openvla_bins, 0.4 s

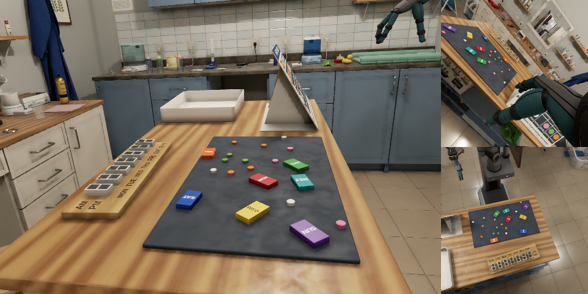R 472 -282 829, 6 94 34, -99 1 15, 81, tips 30 -1 105, 18 93 103, 3 94 105. Base. Camera 332, -6 -94 -34

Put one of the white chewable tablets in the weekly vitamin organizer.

128 128 128 128 128 128 77 126 176 100 130 141 117 128 146 117 128 128 128
